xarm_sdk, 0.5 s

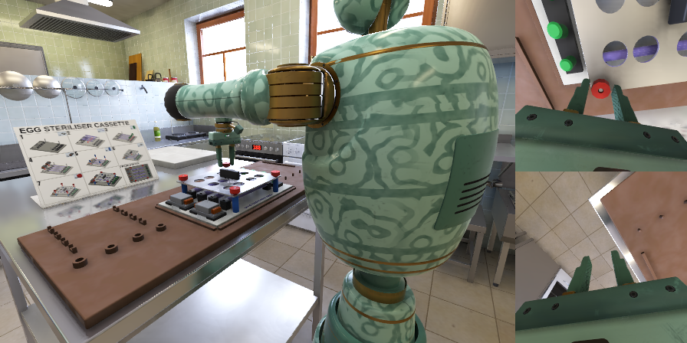R 519 -336 164, 0 0 -100, 0 100 0, 34. L 557 155 105, 0 0 -100, 2 100 0, 37. Base. Camera -316 561 323, 82 -51 -26, -54 -84 -3
right.set_servo_cartesian([519.1, -336.2, 164.1, -179.9, 0.0, 179.8])
right.set_gripper_position(260)
left.set_servo_cartesian([557.5, 154.9, 104.6, 179.7, 0.1, 178.8])
left.set_gripper_position(289)
base.move(0.0, 0.0, 0.0)

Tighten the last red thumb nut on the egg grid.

right.set_servo_cartesian([519.3, -336.1, 164.0, -179.9, 0.0, 179.8])
left.set_servo_cartesian([557.2, 154.7, 104.2, 179.7, -0.1, 156.6])
left.set_gripper_position(158)
